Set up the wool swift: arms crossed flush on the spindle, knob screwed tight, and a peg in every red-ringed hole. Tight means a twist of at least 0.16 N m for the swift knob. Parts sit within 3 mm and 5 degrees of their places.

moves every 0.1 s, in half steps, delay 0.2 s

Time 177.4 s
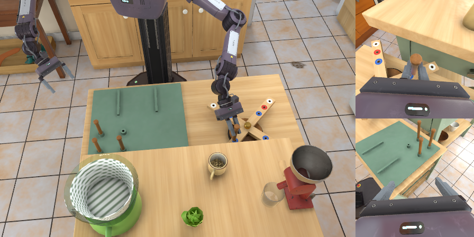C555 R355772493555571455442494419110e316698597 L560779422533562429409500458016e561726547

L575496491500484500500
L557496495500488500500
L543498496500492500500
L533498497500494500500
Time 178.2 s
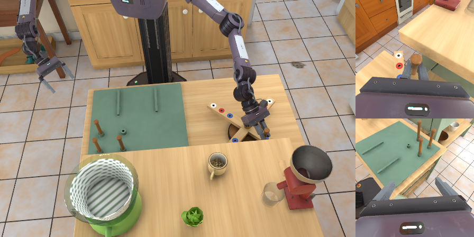C555 R355772493555571455442494419110e316698597 L588779418546562436419500442016e557726541

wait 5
L497496502
hold
L498496504
hold
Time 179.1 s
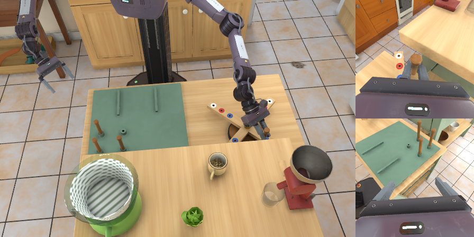C555 R355772493555571455442494419110e316698597 L588778418546561436419500442016e558726541

hold
L514498504
L532498505
L547500508
L556502509501500502500
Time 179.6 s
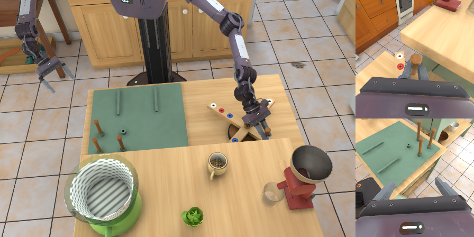C555 R355772493555571455442494419110e316698597 L591778418546561436419500442016e558725541

L553502509
L542502508
L525506506
L511510504
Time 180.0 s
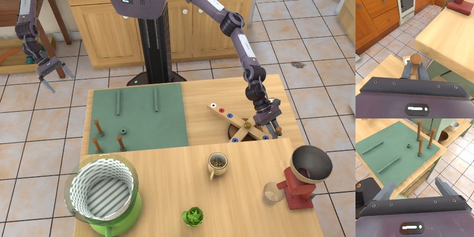C555 R355772493555571455442494419110e316698597 L602779419546562436419500442016e558724540

L504514505
L501516504
L500516503
L500514503
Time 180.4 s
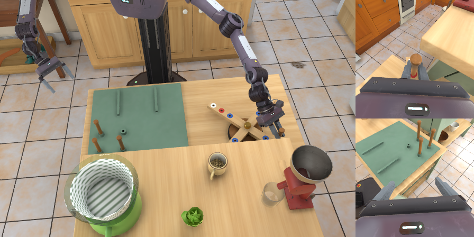C555 R355772493555571455442494419110e316698597 L605782420546562436419500442016e557724538

L497508502
hold
L498502504
hold
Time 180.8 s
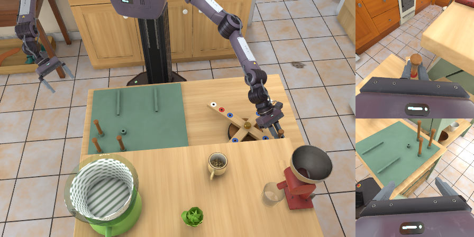C555 R355772493555571455442494419110e316698597 L605785419546562436419500442016e555725538

hold
L498510504
L500518503
L500522503
L497524502
L497526502
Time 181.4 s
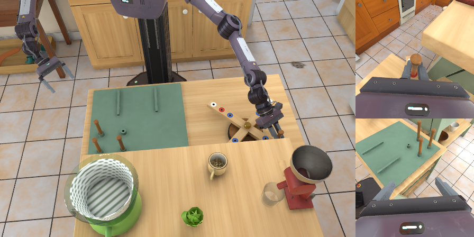C555 R355772493555571455442494419110e316698597 L605786419546562436419500442016e555726537

L500522503
L498512504500500500500
L498502504499500498500
L498494504
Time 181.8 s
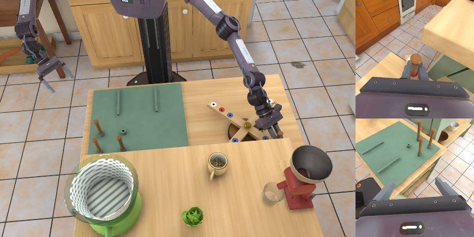C555 R354772493555571455442493419110e316698597 L605788419546561436419500441016e553727536

L498490504500500500528e502506506
L498488504e498506501
hold
hold
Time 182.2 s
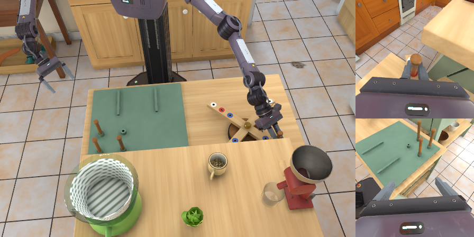C555 R355772492555571455442494419110e316698597 L605787419547561436419500441016e555727538

hold
hold
hold
hold
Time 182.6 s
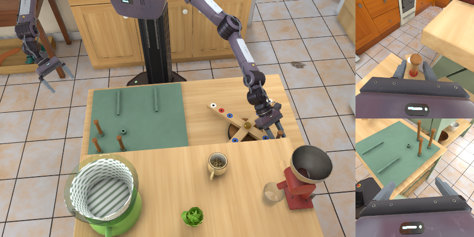C555 R355772493555571455442494419110e316698597 L605787420547561436419500441044e555727538

L490490516
L478480533497500500503
L461472547497502500500
L440468553500506500500
L417478543500512500500
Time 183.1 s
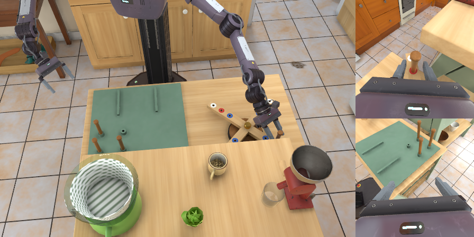C555 R355772492555571455442494419110e316698597 L602785423547560435419500441044e559726543

L398492530497518500500
L391500521497520500500
L390502516497520500500
L390504516497522500500
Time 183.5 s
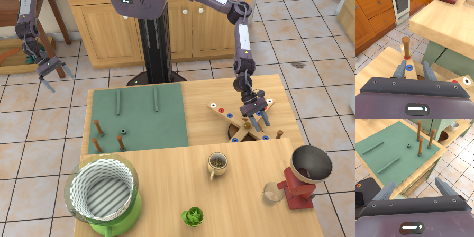C555 R355771493555571455442493419110e316698597 L585781432541559431414500449044e568718555

L390504516497522500500
L390504516497522500500
L389504515497522500500
L390504513499522498500
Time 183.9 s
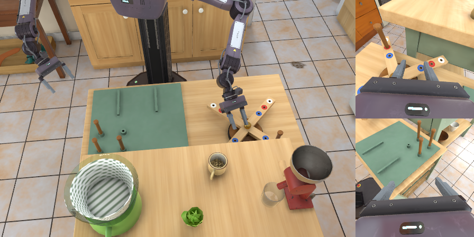C555 R355772493555571455442494419110e316698597 L560782435530558424407499463047e569716557

L392504515500522500500
L390504516500522500500
L390504516499522498500e479544496
L390504516499522498500
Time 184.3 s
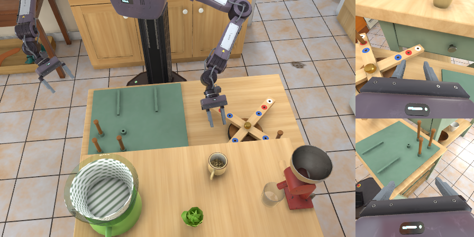C555 R355772493555571455442494419110e316698597 L536784438517557420402500479047e568719556

L390504516500522500500
L390504513500522500500
L392506515500520500500
L390506516500520500500
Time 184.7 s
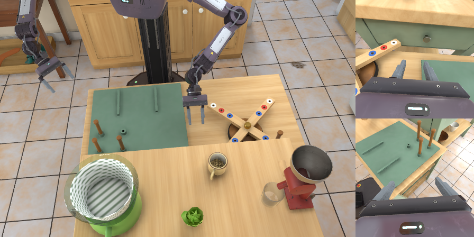C555 R355772493555571455442494419110e316698597 L511785441504557418400501496047e563728555

L390504516499522498500
L391504518502522499500
L393504516502522499500
L392506515502522499500
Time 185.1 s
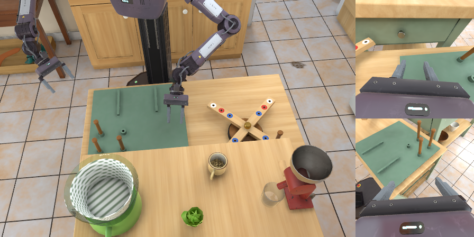C555 R355772493555571455442494419110e316698597 L486786444491557418401502512047e556737551

L392506515503520500500e444538475
L392506515503520500500e443536477
L391506518502522499500e440530473
L393504516503522500500
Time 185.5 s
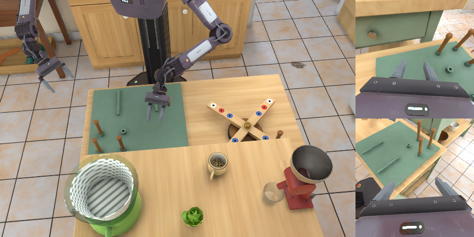C555 R355772493555571455442494419110e316698597 L462787447479558421404502528047e545744545

L393504516503522500500
L393506516504520499500
L393506516504520499500
L397504516503520500500e428514478
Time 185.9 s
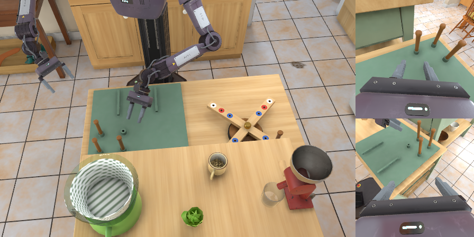C555 R354772493555571455442494419110e316698597 L437789450466560427410502543047e532750539

L407504515503518500500e432512482
L422504514503516500500
L438500511503514500500
L458500508503510500500
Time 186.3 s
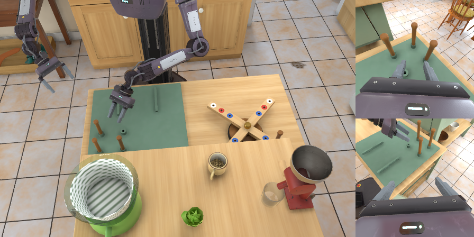C555 R354772493555571455442494419110e316698597 L414791453457562435417501556047e517753534

L475500504
L490500503500502500500
hold
hold
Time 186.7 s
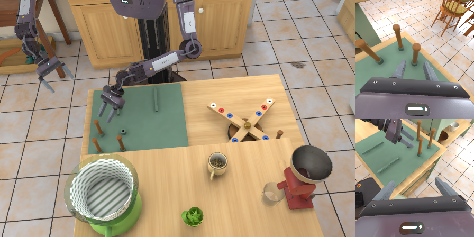C555 R354772493555571455442494419110e316698597 L403791455452563439421501562047e509753532

hold
L501498502
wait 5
L506500501
hold
hold
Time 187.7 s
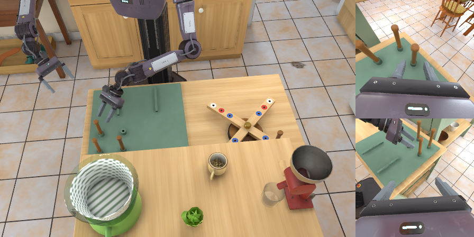C555 R354772493555571455442494419110e316698597 L403791455452563439422501562047e509753531

hold
L493506488501500502493
L482514474
L477518465
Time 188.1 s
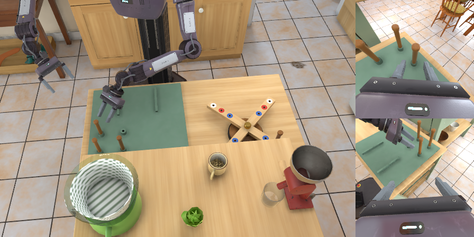C555 R354772493555571455442494419110e316698597 L403791455452563439422501562047e509753531

L475520466
L482516474
L489510483
L497504493
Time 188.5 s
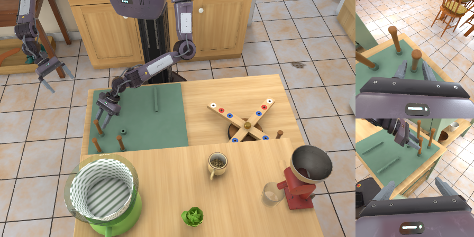C555 R354772493555571455442494419110e316698597 L398796448452563440422500562040e501751528

hold
hold
L503496500500500500460
hold
hold
